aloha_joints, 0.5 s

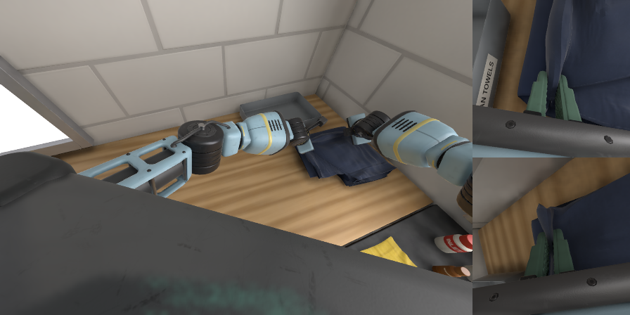R joints 101 26 -114 47 -118 35 -63, 757 -342 858, 65 -17 -74, -73 -42 -54, 8. L joints 90 -12 -96 40 58 -32 0, 653 -161 854, 55 -44 -71, -81 -47 -34, 12. Torso joints 462. Base. Head 15 55. Camera 148 19 1368, 55 15 -82, 26 -97 0
[1.567, -0.211, -1.669, 0.693, 1.007, -0.566, 0.005, 0.11, 1.755, 0.458, -1.987, 0.829, -2.062, 0.607, -1.100, 0.07, 0.462, 0.000, 0.000, 0.000, 0.261, 0.961]

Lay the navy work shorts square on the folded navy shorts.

[1.565, -0.215, -1.669, 0.680, 1.009, -0.562, -0.004, 0.06, 1.749, 0.448, -1.989, 0.814, -2.075, 0.601, -1.091, 0.05, 0.461, 0.000, 0.000, 0.000, 0.259, 0.961]
